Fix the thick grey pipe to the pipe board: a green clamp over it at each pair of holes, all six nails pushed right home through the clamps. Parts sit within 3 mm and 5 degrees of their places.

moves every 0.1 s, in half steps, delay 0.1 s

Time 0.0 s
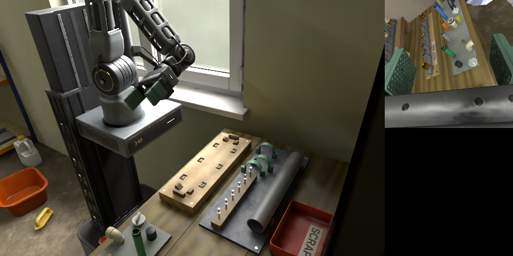C531 R460576418447528420430540560094e431502484

hold
R513498501504494501500
R532496502513486503500
R557492504524474506500
R578488505535464510500
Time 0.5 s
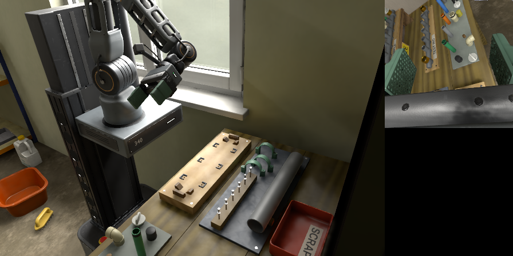C531 R466575418454535418424532556094e430502485

R591486508542458510500
R595486509544456512500
R595488509544454512500
R594488512544456510500
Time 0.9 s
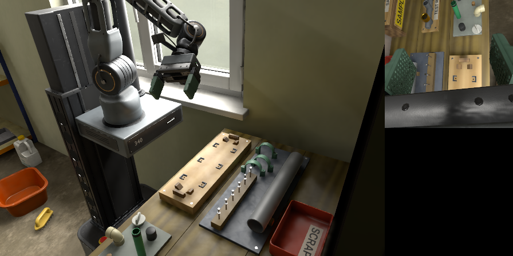C531 R485572420475557422408510537094e428502486

R579488511537462507500
R560490508526472506500
R534494504515484502500
R515498501506492500500
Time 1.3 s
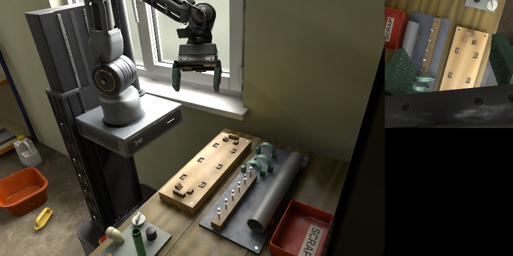C531 R498570422488571431402500518094e431502485

hold
R500500500500500500500
R500500500
hold
R500504500
R500514500e500514500
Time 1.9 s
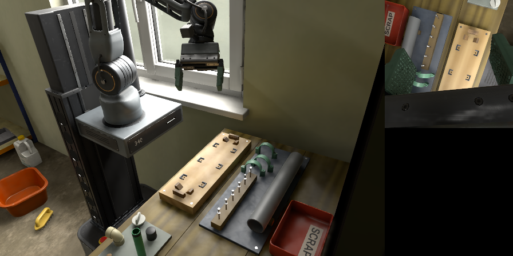C531 R499570422488572431401500517094e431502485

R500528500e498530500
R500542500e498542500
R500550500e502544500
R500554500e504544499
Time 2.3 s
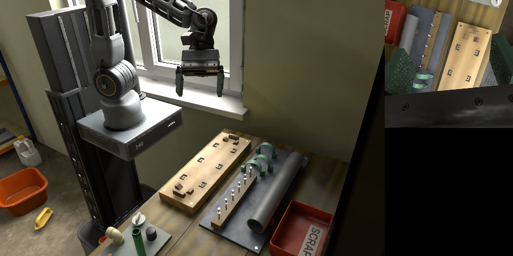C531 R499577422488572431401500517094e431510484

R500550500e502544500
R500546500e500544500
R500542500e498544500
R500542500e498544500
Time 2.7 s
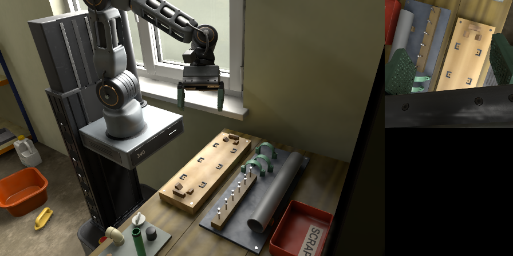C531 R499588422488572431401500517094e432519484

R498542500e498544500
R498544500e500544500
R500542500e500542500
R500542500e500542500
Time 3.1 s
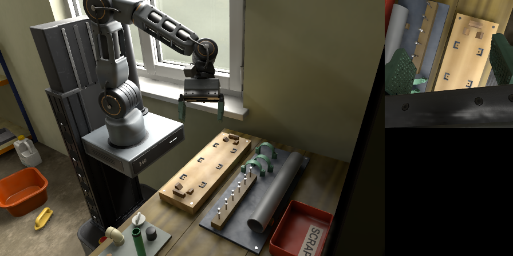C531 R498597422488572431401500517094e431528484

R500542500e500542500
R500536500e498542500
R500522500e494536501
R500508500
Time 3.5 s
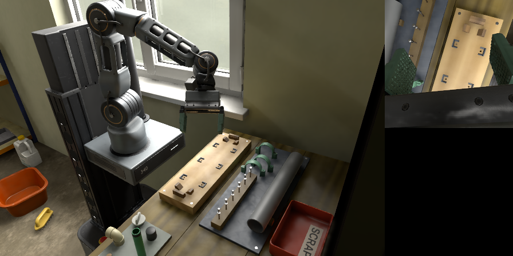C531 R498605422488572431401500517094e431536485

hold
hold
hold
hold
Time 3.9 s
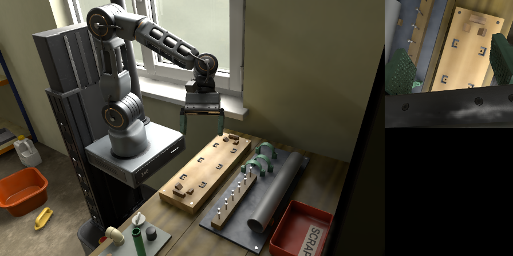C531 R498605422488572431401500517094e431537485

R521512493507504496497
R544522487516508490490
R569536479527514483500
R585542477532518480489
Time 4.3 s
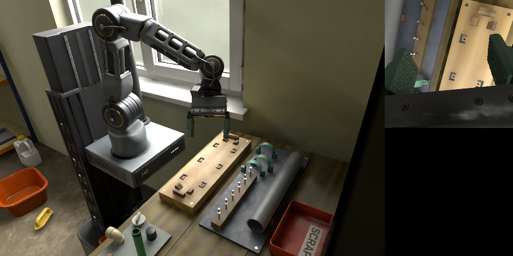C531 R506609419490579440403505523084e439538481

R599548474536520479500
R602548473537520476493
R604548472539520474500
R604548472539520474494
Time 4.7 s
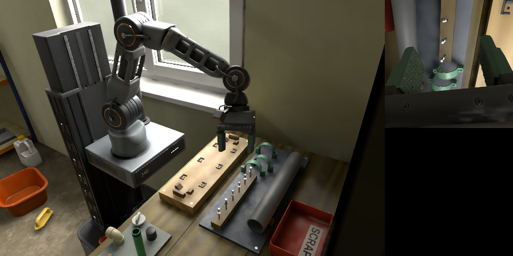C531 R527620414497593464409512539071e458545469

R602546473537520476500
R597542474535518477500
R575534479528514481500
R552524485519510487500
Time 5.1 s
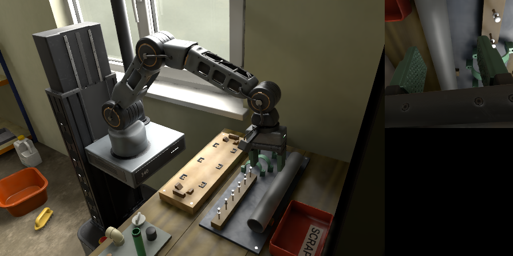C531 R546629408509599488417514554065e472558458

R527510493511504493500
R510504500503500497497
hold
R500498500
